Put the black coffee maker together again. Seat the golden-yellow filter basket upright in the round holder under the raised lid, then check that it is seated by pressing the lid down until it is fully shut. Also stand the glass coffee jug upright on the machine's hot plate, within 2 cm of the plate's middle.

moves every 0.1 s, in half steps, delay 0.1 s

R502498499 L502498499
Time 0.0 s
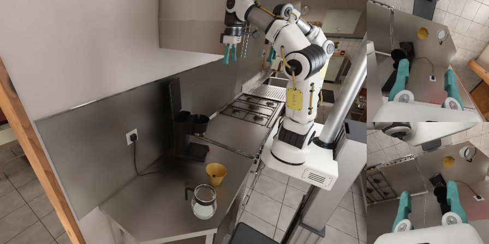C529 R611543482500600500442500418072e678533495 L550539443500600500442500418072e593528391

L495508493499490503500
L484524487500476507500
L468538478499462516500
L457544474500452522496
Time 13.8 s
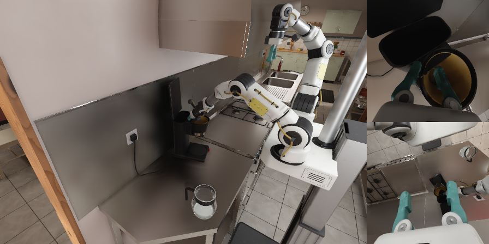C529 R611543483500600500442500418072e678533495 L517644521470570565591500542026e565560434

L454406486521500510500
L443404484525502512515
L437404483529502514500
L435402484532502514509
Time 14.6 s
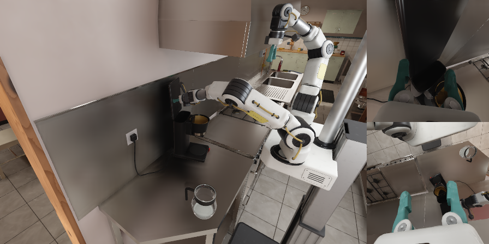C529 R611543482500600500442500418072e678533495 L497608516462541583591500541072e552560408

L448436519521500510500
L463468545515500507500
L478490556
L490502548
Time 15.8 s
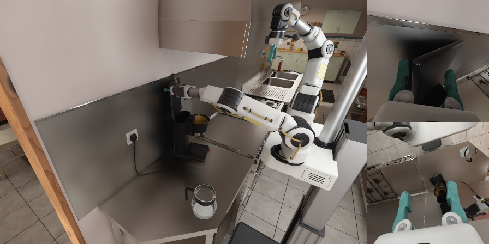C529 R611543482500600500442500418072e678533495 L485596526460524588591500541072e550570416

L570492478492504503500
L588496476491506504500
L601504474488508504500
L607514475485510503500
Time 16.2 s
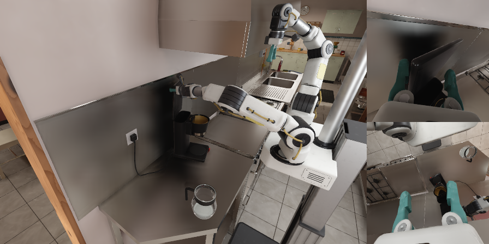C529 R611543482500600500442500418072e678533495 L496595522461528588592503540072e550564407

L609526478485510503500
L607534479483510504500
L603546480486510505500
L600556479486510505500
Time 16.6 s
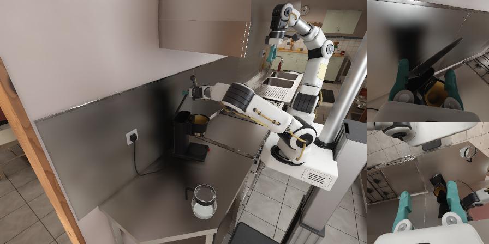C529 R611543482500600500442500418072e678533495 L515600517465535587594509534072e551559399

L591566481485510503500
L584574481485510503500
L578582482485510503500
L569586484488508504500e485532510
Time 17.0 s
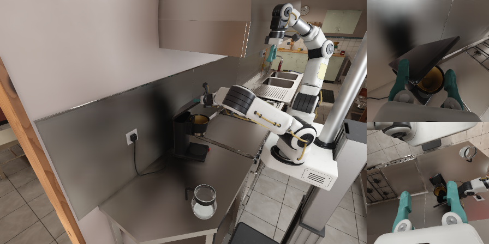C529 R611543482500600500442500418072e678533495 L533612513469542585595514528072e550562396

L556586486488508504500e484534516
L545584488488508504500
L533574492490508502500
L526566492491506501500
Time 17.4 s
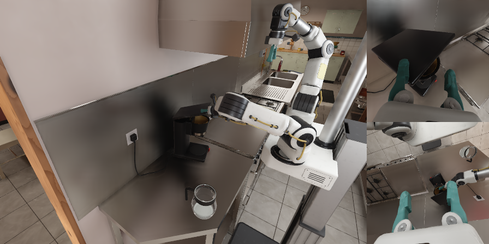C529 R611543483500600500442500418072e678532495 L544629510472548583596519521072e547569398

L518554495494504502500
L514542495494502502500
L509534496496502501500
L508530497496502501500
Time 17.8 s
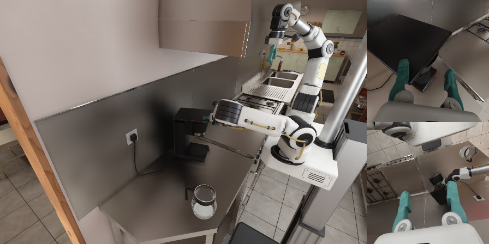C529 R611543483500600500442500418072e678533495 L547641509474552582596521517072e545575400

L503518498
hold
L503508498
hold
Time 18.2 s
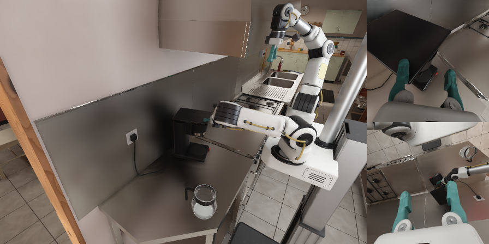C529 R611543482500600500442500418072e678532495 L548644509474552581596524516072e544577402

hold
L505486489
L504470478500494493500
L493468459504478488500
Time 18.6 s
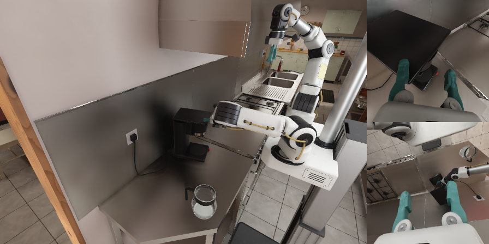C529 R611543483500600500442500418072e678533495 L548644508474553581596524515072e545576401

L482484442506462484500
L472502435506452481500
L468514432506448481496
L466522434507446483500
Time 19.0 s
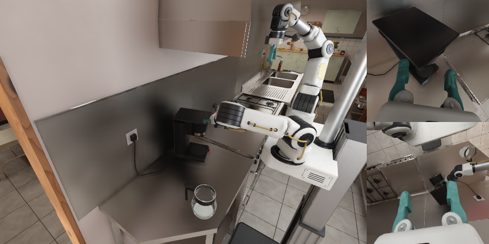C529 R611543482500600500442500418072e678533495 L545640499463554576592514536072e545575394

L466522433506444484493
L465522432505442487500
L467522431502442489500
L467522431500442493500
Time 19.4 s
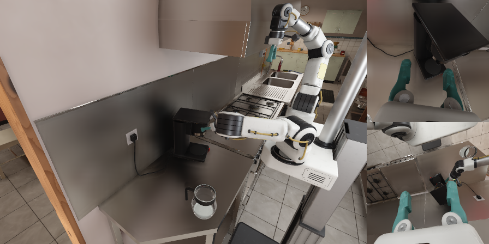C529 R611543483500600500442500418072e678532495 L538645486444556561574502567065e544581388

L468524430499442496495
L467526428498442497500
L468530430498442497497
L469532431498440497500
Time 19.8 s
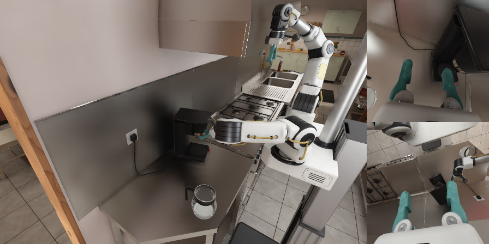C529 R611543482500600500442500418072e678532495 L531650473428559536544499590060e543587387

L470536433498440497500
L474540435498442497500
L477544436498442497496
L477544436499440498500
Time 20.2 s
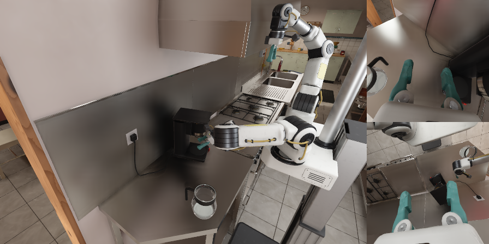C529 R611543483500600500442500418072e678532495 L525657460421561506507499600057e543594388

L477546438501440497497
L478546440501442497500
L479546439501442497500
L479546439501442497500
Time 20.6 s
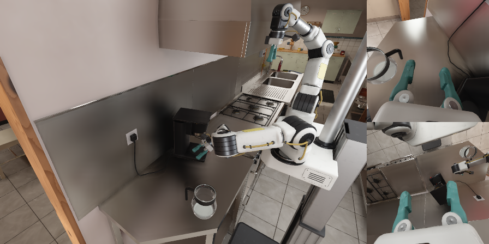C529 R611543482500600500442500418072e678533495 L520666448426563476468499595050e543604389

L479546439502442496494
L481546440502442496500
L482546442503444498496
L483544444502446499500
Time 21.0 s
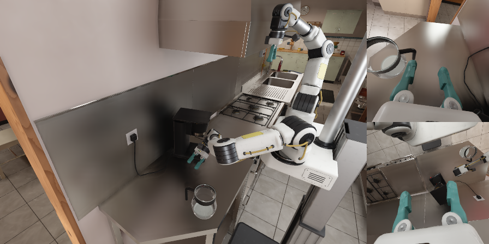C529 R611543482500600500442500418072e678533495 L515676436443565450434500575044e545612389

L483540448502450499500
L489532459503458498500
L492522471502470499500
L497510485502484499500
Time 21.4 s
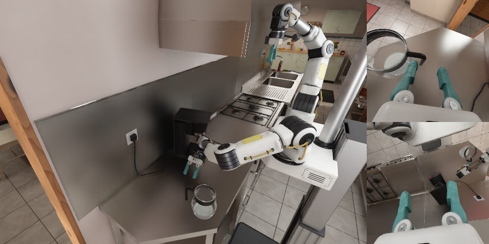C529 R611543482500600500442500418072e678533495 L512684426464566435413500549040e548619389

L500502493500496500497
hold
hold
hold
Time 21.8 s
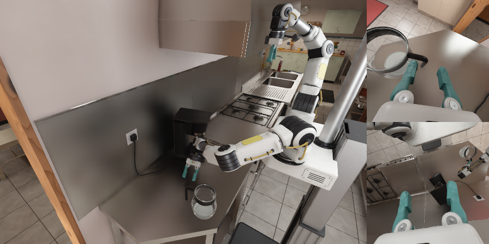C529 R611543482500600500442500418072e678533495 L511686424468567433410500543040e548620390

hold
hold
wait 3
L501498502
hold
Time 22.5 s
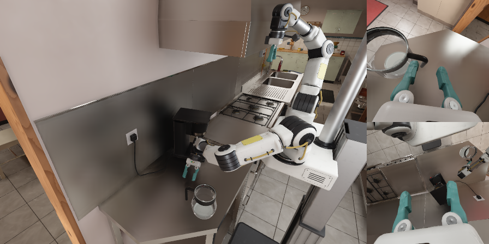C529 R611543482500600500442500418072e678533495 L511686424468567433410500543037e548620390

hold
hold
L503516498
L503538493
L501560487
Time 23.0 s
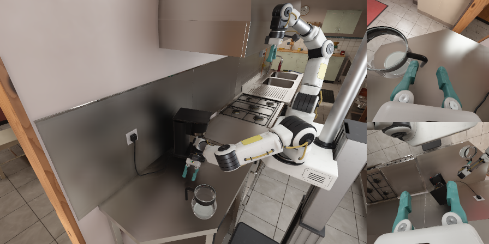C529 R611543482500600500442500418072e678533495 L511687425468567433410500543037e548620390

L497570482
L495566475
L491552470
L490536468
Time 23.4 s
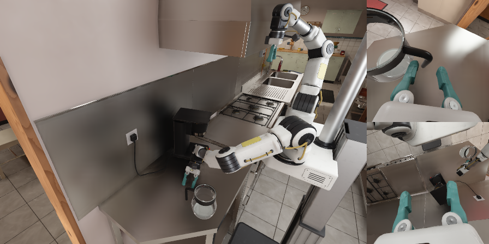C529 R611543482500600500442500418072e678533495 L510700421469567432409501543037e551625392

L492526474
L496514483
L498504494
hold
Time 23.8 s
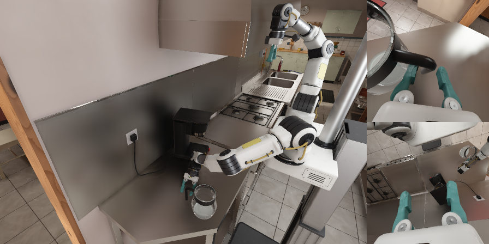C529 R611543482500600500442500418072e678533495 L508706416468567433410500543037e552627392

L502498499500500500463
hold
L502498499
hold
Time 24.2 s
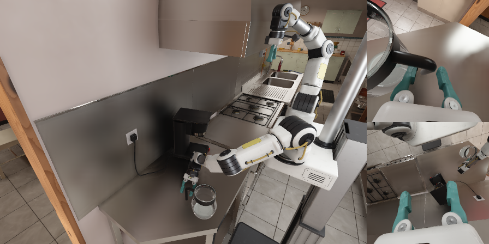C529 R611543482500600500442500418072e678533495 L508706416468567433410500543037e552627391

hold
hold
hold
hold
L503494501498500494500
